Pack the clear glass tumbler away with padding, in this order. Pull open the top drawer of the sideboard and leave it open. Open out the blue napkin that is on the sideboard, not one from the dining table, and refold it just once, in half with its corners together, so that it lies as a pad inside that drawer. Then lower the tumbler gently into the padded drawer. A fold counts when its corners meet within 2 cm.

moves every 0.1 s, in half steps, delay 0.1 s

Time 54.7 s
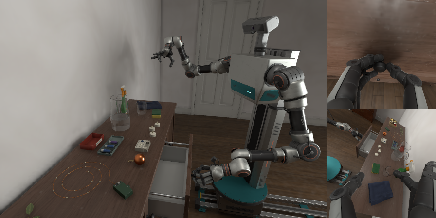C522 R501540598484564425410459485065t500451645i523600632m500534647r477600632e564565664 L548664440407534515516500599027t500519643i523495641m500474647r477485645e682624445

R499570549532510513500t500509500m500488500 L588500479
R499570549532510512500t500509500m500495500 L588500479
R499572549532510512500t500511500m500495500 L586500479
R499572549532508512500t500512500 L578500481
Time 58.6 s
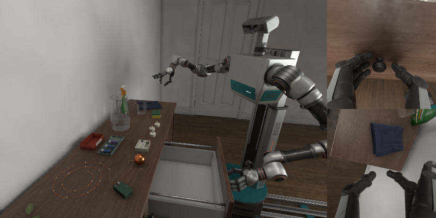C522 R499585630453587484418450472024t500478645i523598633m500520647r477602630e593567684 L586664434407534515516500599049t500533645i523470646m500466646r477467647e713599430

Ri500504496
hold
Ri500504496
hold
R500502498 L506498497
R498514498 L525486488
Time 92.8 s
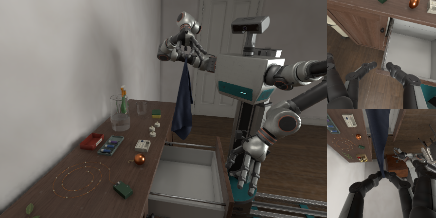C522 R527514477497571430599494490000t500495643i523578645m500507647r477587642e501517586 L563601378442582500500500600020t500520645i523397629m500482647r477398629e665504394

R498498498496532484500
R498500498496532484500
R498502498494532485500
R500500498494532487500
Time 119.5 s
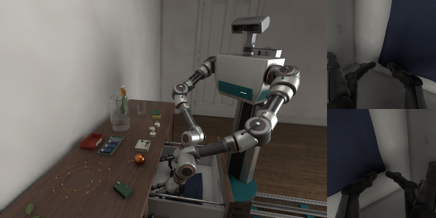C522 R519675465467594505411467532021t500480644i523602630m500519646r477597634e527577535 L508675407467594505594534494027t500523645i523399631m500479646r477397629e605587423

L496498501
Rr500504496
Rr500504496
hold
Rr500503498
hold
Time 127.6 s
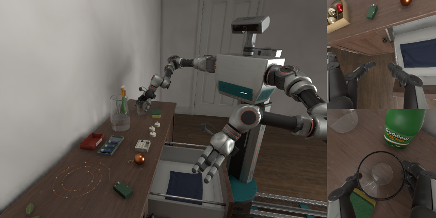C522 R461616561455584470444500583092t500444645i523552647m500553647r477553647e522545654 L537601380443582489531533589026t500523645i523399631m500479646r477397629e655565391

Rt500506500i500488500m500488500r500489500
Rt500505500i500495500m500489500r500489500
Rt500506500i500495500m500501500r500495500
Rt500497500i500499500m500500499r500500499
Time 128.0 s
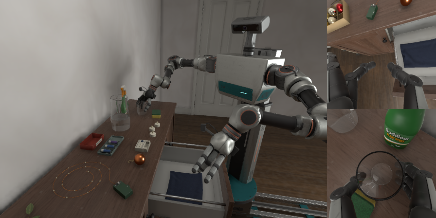C522 R461616561455584470444500583071t500452645i523539647m500541647r477540647e522545654 L537601380443582489531533589026t500523645i523399631m500479646r477397629e655565391

Rt500501500i500497499m500497499r500499499
Rt500507500i500494499m500493499r500496499
Rt500512500i500493500m500492500r500494500
Ri500494500
Rt500514499i500491500m500490500r500494500
Ri500490499m500489499
Rr500494499
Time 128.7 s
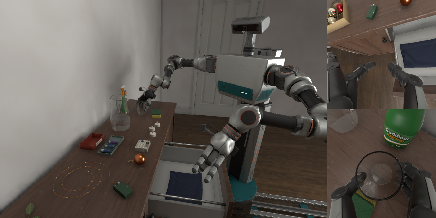C522 R461616561455584470444500583069t500454645i523537647m500540647r477535646e522545654 L537601380443582489531533589026t500523645i523399631m500479646r477397629e655565391

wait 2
R502482498
R504462497
R509448493
R516440486500498500500
R521438477500496498500
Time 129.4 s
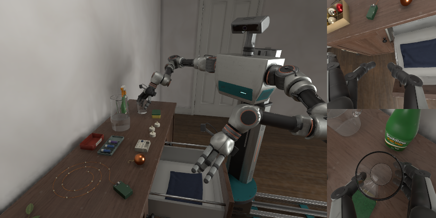C522 R463608560455584470444500583069t500454645i523537647m500540647r477535646e522543655 L537601380443582489531533589026t500523645i523399631m500479646r477397629e655565391

R526440468500494500500
R532450453500492500500
R535460436500492500500
R537472420500492500500e458486448 Le502500500
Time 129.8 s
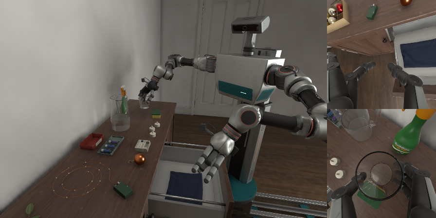C522 R468598553456584468441500581069t500454645i523537647m500540647r477535646e521541653 L537601380443582489531533589026t500523645i523399631m500479646r477397629e655565391

R539484407500492500500e450486437
R538490403500492500500e451490426
R540492403500492500500
R540490401500490500500
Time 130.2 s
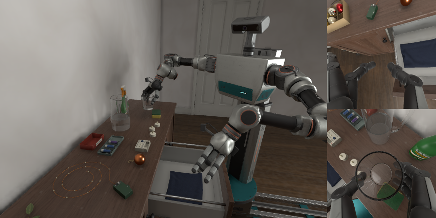C522 R477593531458584465436500576069t500454645i523537647m500540647r477535646e508538634 L537601380443582489531533589026t500523645i523399631m500479646r477397629e655565391

R540490401500490498500
R540490401498492498500e467492410
R540490401498492500500e472488407
R542492403500490500500e478490404
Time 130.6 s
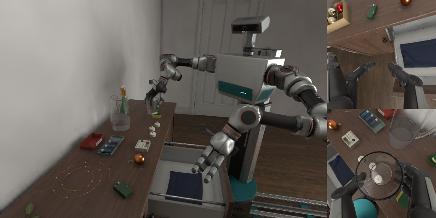C522 R486591509462584462431501572069t500454645i523537647m500540647r477535646e501537614 L537601380443582489531533589026t500523645i523399631m500479646r477397629e655565391

R543494405500490500500e484496403 Le500496498
R547494406498492500500e488500407
R556502411498492500500e494504406
R560508414500490500500e498534405
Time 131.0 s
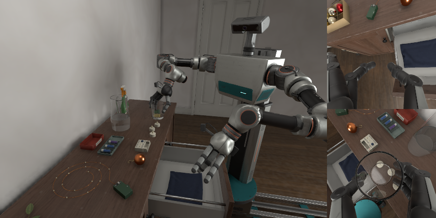C522 R495591490464584460427500568069t500454645i523537647m500540647r477535646e498536598 L537601380443582489531533589026t500523645i523399631m500479646r477397629e655564391

R563508416500490500500e507568406
R565512416498492500500e515582407
R565510416498492502500e525588407
R567510419498492502500e535590408
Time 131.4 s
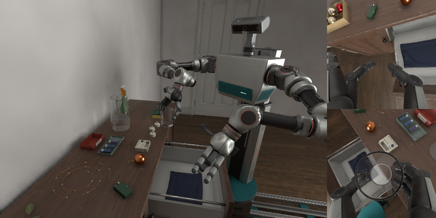C522 R510593469467584458422500562069t500454645i523537647m500540647r477535646e501553571 L537601380444582489531533589026t500523645i523399631m500479646r477397629e655565391

R567512419498492500500e543578409
R565512418498492500500e550564410
R561514420498492500500e552552416
R554524429498492500500
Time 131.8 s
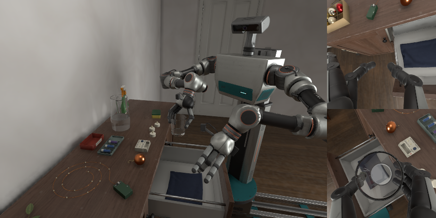C522 R523596453469584456419500558069t500454645i523537647m500540647r477535646e509565556 L537601380443582489531533589026t500523645i523399631m500479646r477397629e655565391

R544536441498494500500
R526554460498496502500e538544468
R513572476e535558489 L500500502
R504582485498498500500
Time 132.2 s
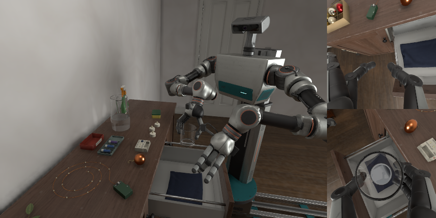C522 R533606440471584455416500554069t500454645i523537647m500540647r477535646e520577544 L537601380443582489531533589026t500523645i523399631m500479646r477397629e655565391

R499586490
R497590492500498500500
R497590492
R499588492e533554507
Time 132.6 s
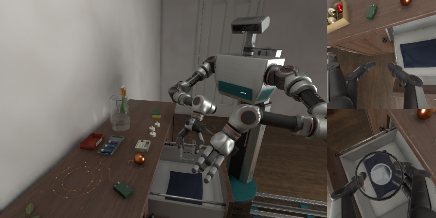C522 R533625437472585455416500554069t500454645i523537647m500540647r477535646e526586545 L537601380443582489531533589026t500523645i523399631m500479646r477397629e655565391

R499588494498498502500e533550507
R497586494e527536504
R497580494e524528500
R497568496e520524501
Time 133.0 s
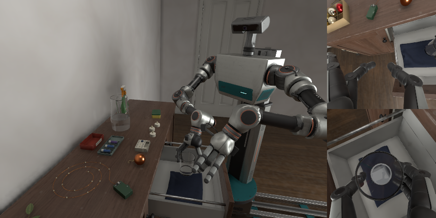C522 R532642435472584454415500553069t500454645i523537647m500540647r477535646e531594545 L537601380443582489531533589026t500523645i523399631m500479646r477397629e655565391

R498558498e516518502
R498548500
R500542502
R500540502
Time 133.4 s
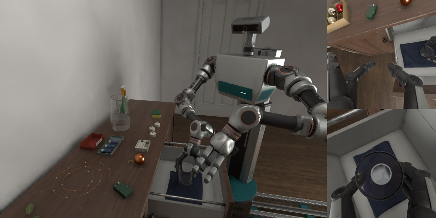C522 R532655434471584454415500553069t500454645i523537647m500540647r477535646e536598545 L537601380443582489531533589026t500523645i523399631m500479646r477397629e655565391

R500540502
R498538500
R500534500e510506497
R500520502
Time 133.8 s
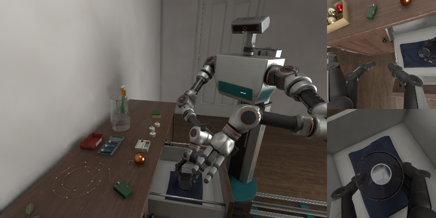C522 R532666434471584454415500553069t500454645i523537647m500540647r477535646e540601544 L537601380443582489531533589026t500523645i523399631m500479646r477397629e655565391

hold
hold
hold
R500500500
R500506500
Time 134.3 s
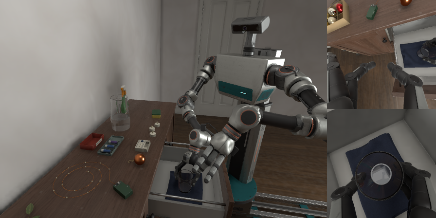C522 R532667434471584454415500553069t500454645i523537647m500540647r477535646e540602544 L537601380443582489531533589026t500523645i523399631m500479646r477397629e655565391

R502508500
R502508500
R500508500
R500508500
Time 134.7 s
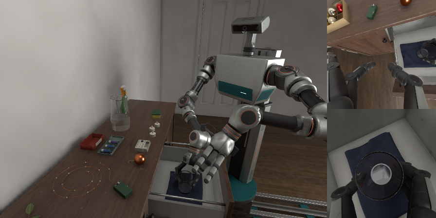C522 R532669434471584454415500553069t500454645i523537647m500540647r477535646e541602544 L537601380443582489531533589026t500523645i523399631m500479646r477397629e655565391

R500508502
R500508502
R500510502
R500512500
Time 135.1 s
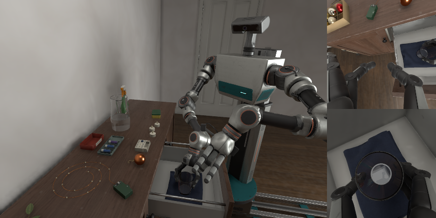C522 R532671434471584454415500553069t500454645i523537647m500540647r477535646e542603544 L537601380443582489531533589026t500523645i523399631m500479646r477397629e655565391

R500498500
hold
hold
hold
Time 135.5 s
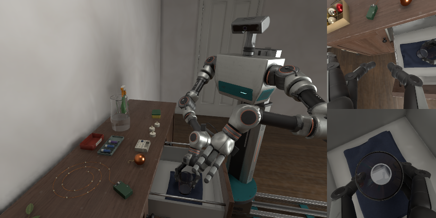C522 R532671434471584454415500553069t500454645i523537647m500540646r477535646e542603544 L537601380443582489531533589026t500523645i523399631m500479646r477397629e655565391

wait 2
Rt500507500i500496500m500495500r500497500
Rt500499500i500499500m500500501r500499500
Ri500501500m500501500r500501500
Rt500499500i500502500m500502500r500502500
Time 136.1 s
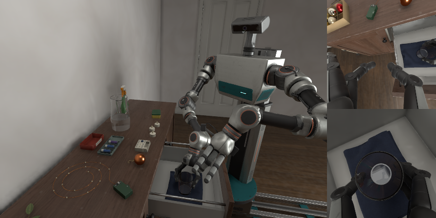C522 R532670434471584454415500553071t500452645i523537647m500541647r477535646e542603544 L537601380443582489531533589026t500523645i523399631m500479646r477397629e655565391

Rt500498500i500502500r500503500
Rt500497500i500503500m500503500r500503500
Rt500491500i500512500m500509500r500513500
Rt500487500i500517500m500514500r500519500
Rt500485500i500519500m500516500r500521500
Rt500491500
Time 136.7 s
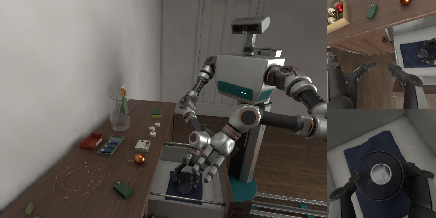C522 R532671434471584454415500553087t500445645i523548647m500549647r477547647e542603544 L537601380443582489531533589026t500523645i523399631m500479646r477397629e655565391

Rt500497500r500507500
hold
hold
hold
hold
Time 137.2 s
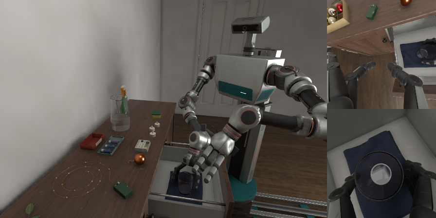C522 R532671434471584454415500553105t500438645i523560647m500560647r477561647e542603544 L537601380443582489531533589026t500523645i523399631m500479646r477397629e655565391

hold
R503484506
R506466511e488504518
R508460515e495510521
R508458513e494508517
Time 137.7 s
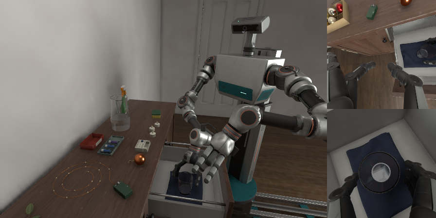C522 R533666436471584454415500553105t500438645i523560647m500560647r477561647e541603546 L537601380443582489531533589026t500523645i523399631m500479646r477397629e655565391

R508454513e486498514
R510448513
R508436515
R508428515e475484510
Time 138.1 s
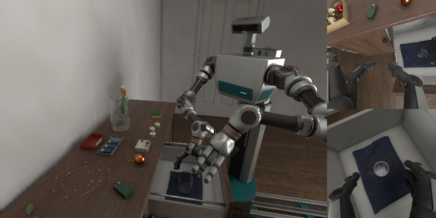C522 R535655439471584454415500553105t500438645i523560647m500560647r477561647e538604549 L537601380443582489531533589026t500523645i523399631m500479646r477397629e655565391

R507422517e471480506
R503416520e471478508
R496412525e469476511
R488410530e466472513
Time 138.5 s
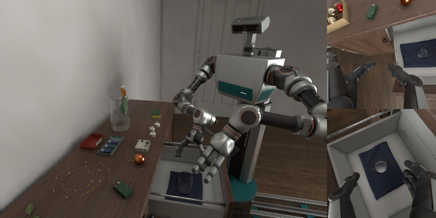C522 R536634444471584453415500553105t500438645i523560647m500560647r477561647e531599553 L537601380443582489531533589026t500523645i523399631m500479646r477397629e655565391

R485408535e466470513
R481406535e466468513
R481406535e465466511
R481412535e469466509
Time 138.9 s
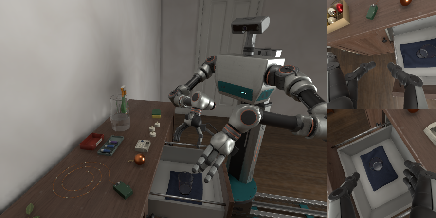C522 R533617451471584453415500553105t500438645i523560647m500560647r477561647e525594555 L537601380443582489531533589026t500523645i523399631m500479646r477397629e655565391

R489446522
R497482507
R500498498
hold
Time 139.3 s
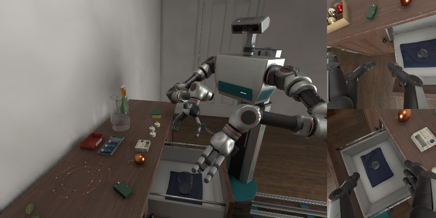C522 R531607455471584454415500553105t500438645i523560647m500560647r477561647e521589557 L537601380443582489531533589026t500523645i523399631m500479646r477397629e655565391

hold
hold
hold
hold
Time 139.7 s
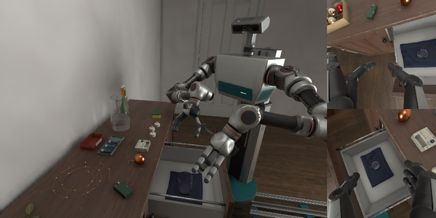C522 R531607455471584454415500553105t500438645i523560647m500560647r477561647e521589556 L537601380443582489531533589026t500523645i523399631m500479646r477397629e655565391

hold
hold
hold
hold
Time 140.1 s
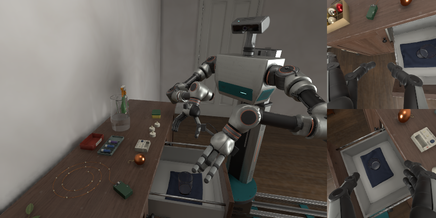C522 R531607455471584454415500553105t500438645i523560647m500560647r477561647e521589556 L537601380443582489531533589026t500523645i523399631m500479646r477397629e655565391

done
